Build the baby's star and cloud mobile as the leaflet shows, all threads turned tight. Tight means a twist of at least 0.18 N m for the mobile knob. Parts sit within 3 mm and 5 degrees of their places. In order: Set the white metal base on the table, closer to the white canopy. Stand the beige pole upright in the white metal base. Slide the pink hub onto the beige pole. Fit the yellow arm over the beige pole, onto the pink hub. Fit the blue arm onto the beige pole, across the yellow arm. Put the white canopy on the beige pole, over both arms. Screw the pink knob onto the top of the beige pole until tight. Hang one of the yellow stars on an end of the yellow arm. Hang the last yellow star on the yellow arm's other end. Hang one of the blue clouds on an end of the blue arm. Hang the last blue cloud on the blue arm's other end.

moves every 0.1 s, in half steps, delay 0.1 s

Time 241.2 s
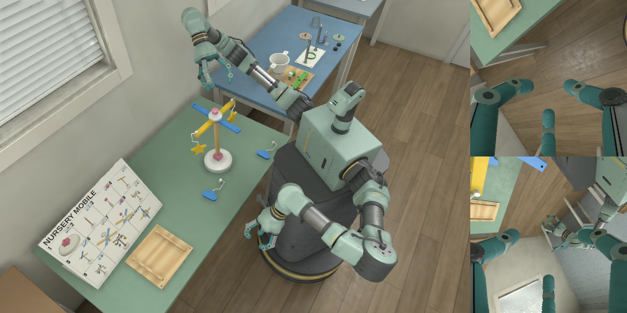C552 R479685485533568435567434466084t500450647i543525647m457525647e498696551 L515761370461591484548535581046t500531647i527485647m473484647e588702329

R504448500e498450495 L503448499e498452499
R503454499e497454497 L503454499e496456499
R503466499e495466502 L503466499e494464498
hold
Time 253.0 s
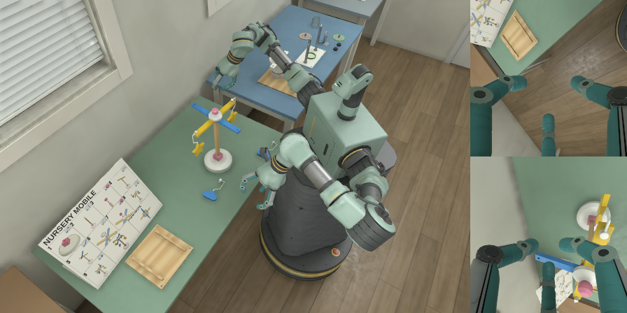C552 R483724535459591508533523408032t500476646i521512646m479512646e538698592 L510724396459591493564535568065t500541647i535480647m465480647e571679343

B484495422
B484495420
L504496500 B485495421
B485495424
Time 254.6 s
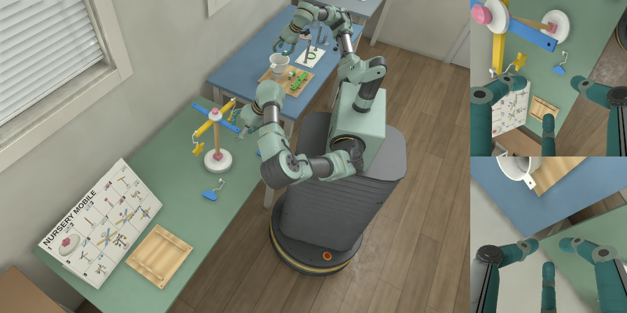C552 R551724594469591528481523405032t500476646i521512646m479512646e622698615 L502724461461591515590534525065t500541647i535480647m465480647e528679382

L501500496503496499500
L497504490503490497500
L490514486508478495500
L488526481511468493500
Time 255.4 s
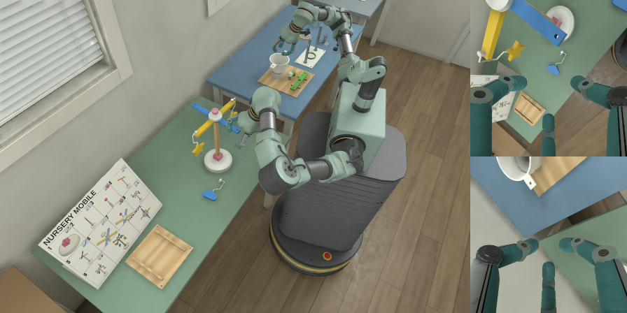C552 R551724594469591528481523405032t500476646i521512646m479512646e622698615 L499731457462591514582526551065t500541647i535480647m465480647e526685379

L484552481517456496500
L485552482514456497500
L485550484516456497500
L485550484516456497500
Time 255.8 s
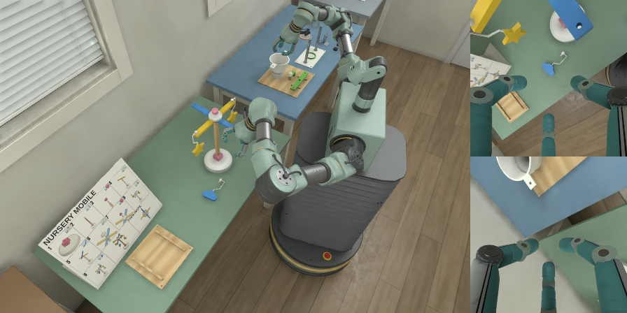C552 R551724594469591528481523405032t500476646i521512646m479512646e622698615 L495741454461591512563517575065t500541647i535480647m465480647e524692377

L484548486516458497500
L486548486516458497500
L485546488518458496500
L485546488518456496500
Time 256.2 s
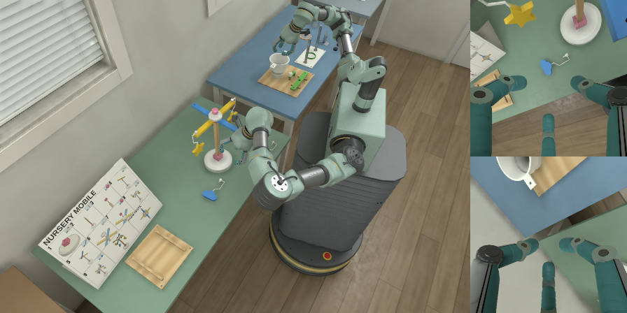C552 R551724594469591528481523405032t500476646i521512646m479512646e622698615 L492749452460591511545509589065t500541647i535480647m465480647e523698375

L485544488518456496500
L485542488517456496500
L485540490518458496500
L485540490518458496500
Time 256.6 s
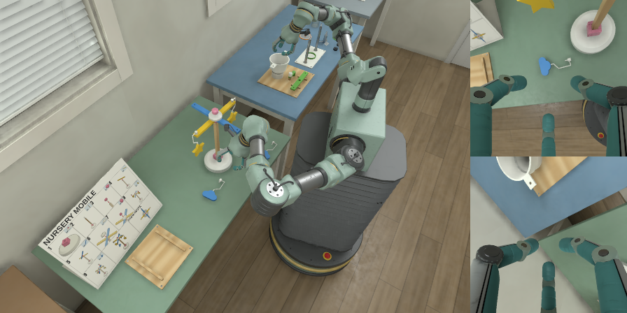C552 R551724594469591528481523405032t500476646i521512646m479512646e622698615 L489758450459591510517497599065t500541647i535480647m465480647e521705374

L486540491518458496500
L486540491518458496500
L486538493518458496500
L486536493518458496500
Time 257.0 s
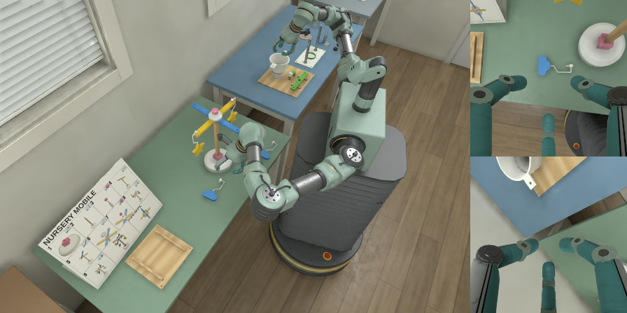C552 R551724594469591528481523405032t500476646i521512646m479512646e622698615 L487765449459591510494487599065t500541647i535480647m465480647e520711373

L488534493518456496500
L488534493518456496500
L487534495518458496500
L487534495518458496500
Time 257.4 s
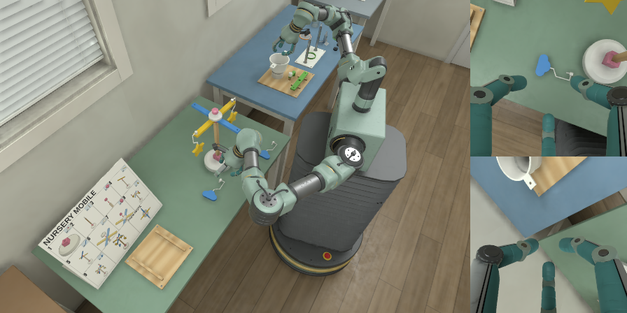C552 R551724594469591528481523405032t500476646i521512646m479512646e622698615 L484771448459591509468476592065t500541647i535480647m465480647e520717373

L487532495518458496500
L487532495518458496500
L487530495518458496500
L489530496518458496500
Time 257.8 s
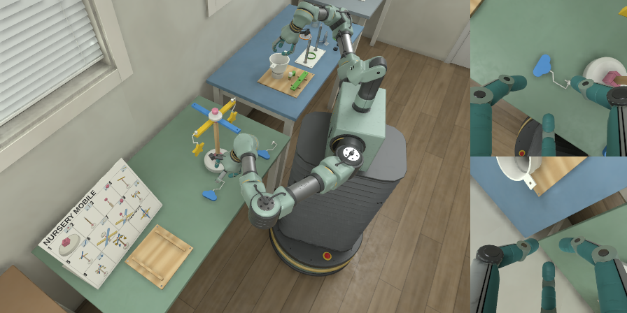C552 R551724594469591528481523405032t500476646i521512646m479512646e622698615 L481777447459591509446468578065t500541647i535480647m465480647e519722373

L489528496518458496500
L488528498518458496500
L488526498518458496500
L488526498518458496500e497524507
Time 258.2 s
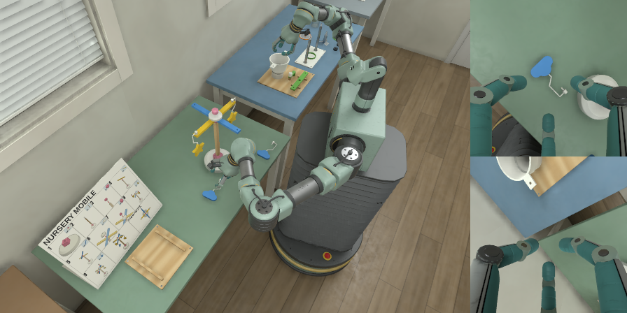C552 R551724594469591528481523405032t500476646i521512646m479512646e622698615 L479783447459591508428462558065t500541647i535480647m465480647e519727373

L488526498519458494500e495520507
L489524500517458494500e495518507
L490528498516458491500e495524509
L489520500516458491500e496528511
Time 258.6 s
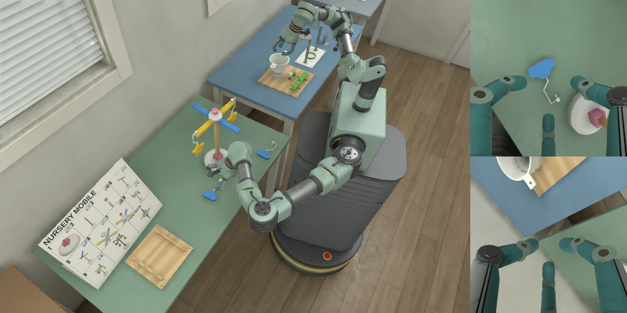C552 R551724594469591528480523405032t500476646i521512646m479512646e622699615 L477788446460591508414460533065t500541647i535480647m465480647e518731374

L489522500517458489500e497528509
L489522500515458489500e495528513
L490524498516458487500e494524515
L490520498514458486500
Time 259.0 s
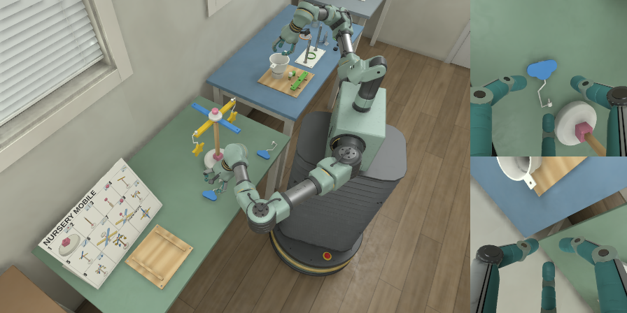C552 R551724594469591528481523405032t500476646i521512646m479512646e622698615 L475792447465593507407464506065t500541647i535480647m465480647e518736376

L489520500514458486500
L491520501512458485500
L489518502510456485500
L489518500508456484500
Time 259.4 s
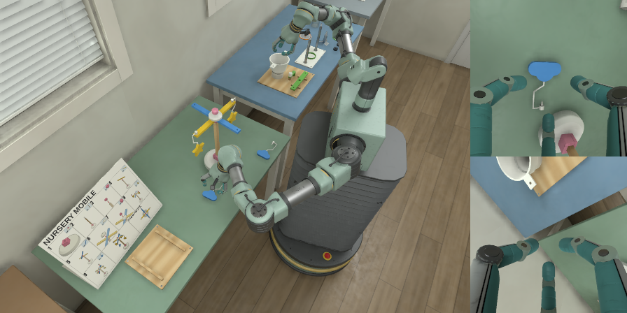C552 R551724594469591528481523405032t500476646i521512646m479512646e622698615 L473796447471596506406473479065t500541647i535480647m465480647e517739378

L491518501508458484500
L491518501506458483500
L491518501506458483500
L490516503504458482500
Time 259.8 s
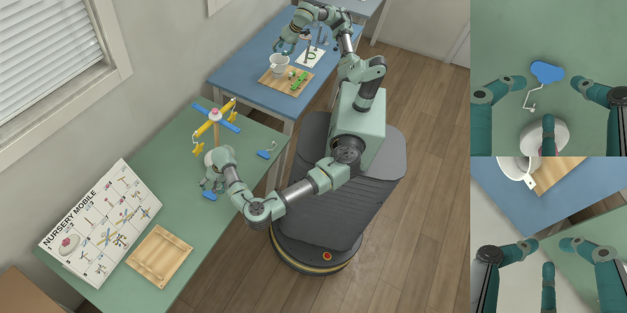C552 R551724594469591528481523405032t500476646i521512646m479512646e622698615 L471800447480598504412484454065t500541647i535480647m465480647e515741382

L491516501504458482500
L493516502503458482500
L493516502502456484500
L493516502500456483500
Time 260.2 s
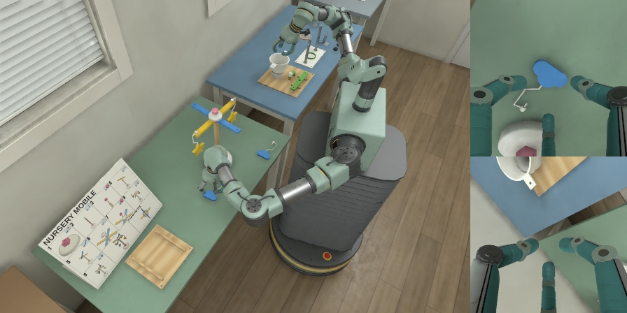C552 R551724594469591528481523405032t500476646i521512646m479512646e622698615 L469804447491600502428495431065t500541647i535480647m465480647e513744387

L493516502499456485500
L493518502499460487500
L495518502499468491500
L497518501500478496500
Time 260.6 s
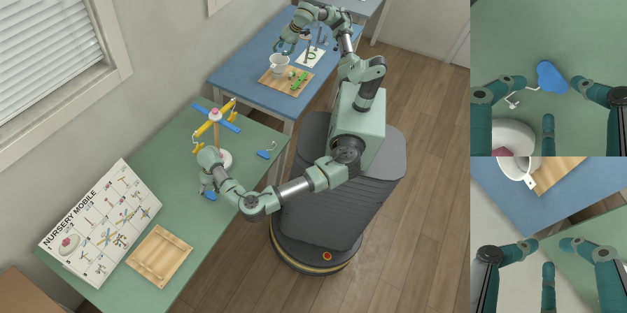C552 R551724594469591528481523405032t500476646i521512646m479512646e622698615 L468807448499600501445500416065t500541647i535480647m465480647e512746392

L500510500499488497500
L501504498
hold
hold
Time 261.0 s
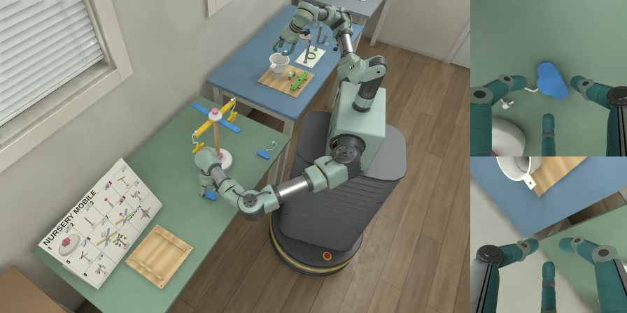C552 R551724594469591528481523405032t500476646i521512646m479512646e622698615 L468809448501600500452500412065t500541647i535480647m465480647e512747393

L501502498t500495500i496502500m504502500
L500508500t500497499i496502499
L501520498501500503500t500492498i490506498m510506498
L501528498t500498500i498501500m502501500
L501532498t500493499i493504498m507504498
